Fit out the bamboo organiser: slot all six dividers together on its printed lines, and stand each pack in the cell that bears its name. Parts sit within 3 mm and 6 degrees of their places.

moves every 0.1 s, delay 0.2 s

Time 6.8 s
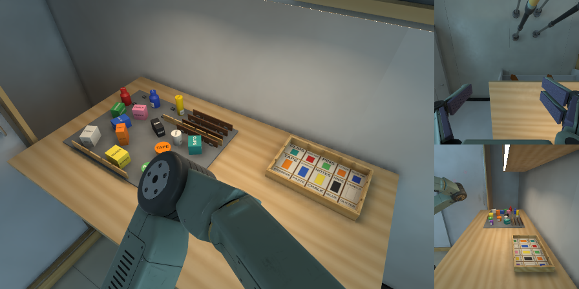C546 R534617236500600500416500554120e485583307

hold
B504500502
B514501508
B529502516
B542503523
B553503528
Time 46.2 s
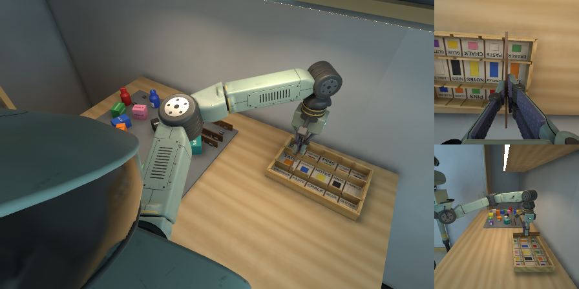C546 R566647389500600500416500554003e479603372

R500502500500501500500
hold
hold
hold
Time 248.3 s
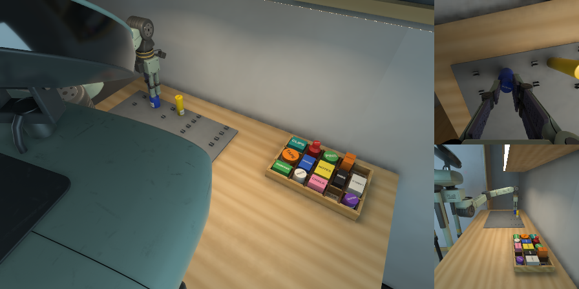C546 R436648472500600500574500432022e404605389

hold
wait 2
R500490500
R500478500
R501463500
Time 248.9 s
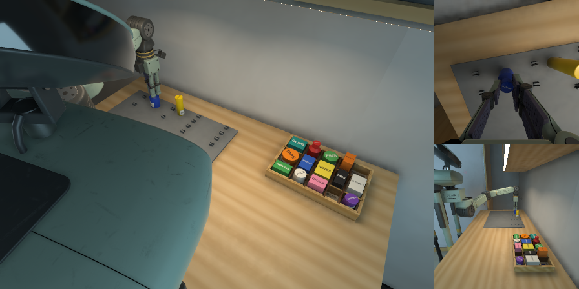C546 R436648472500600500574500432022e404605389

R502454499
R510455495500501500500
R521462490500502500500
R534475483500503500500
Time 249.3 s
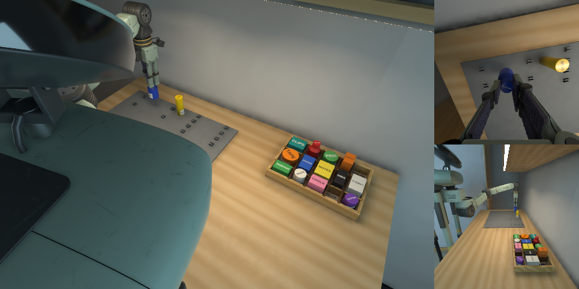C546 R436634472500600500573500432022e408598390

R543486478500504500500
R547495476500505500500
R550499475499505499500
R549501475499505499500
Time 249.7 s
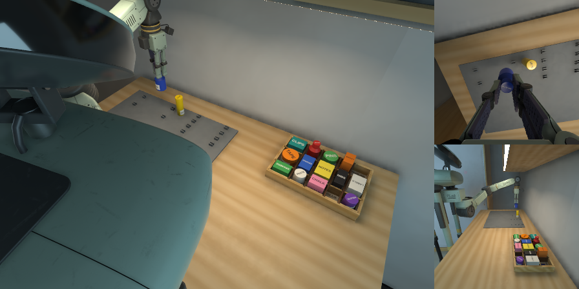C546 R449623465500600500571501429022e410591389

R548501475499505500500e508501506
R550501475500506500500
R549501476500505499500
R548501475499505499500
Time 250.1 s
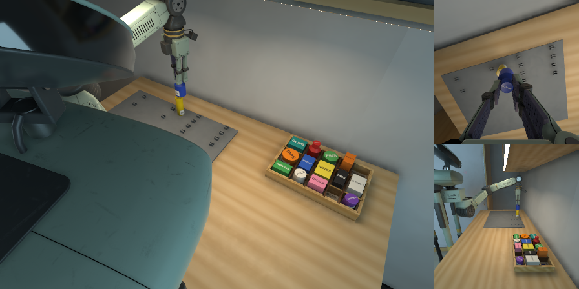C546 R469622454499600500565501424022e412590390

R549500475499505499500
R549500476500505500500
R550500475500505500500
R550501475500505499500
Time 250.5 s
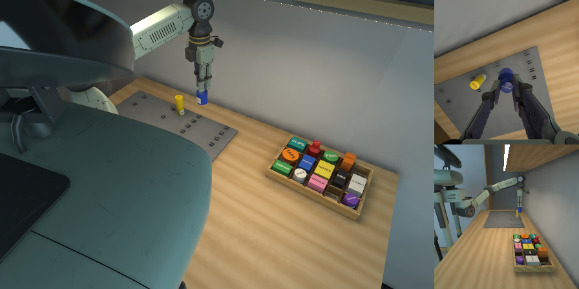C546 R490623443500600500559500419022e419589393

R549501475500505499500
R549500475500505500500
R549500475500505500500
R549501475499505499500
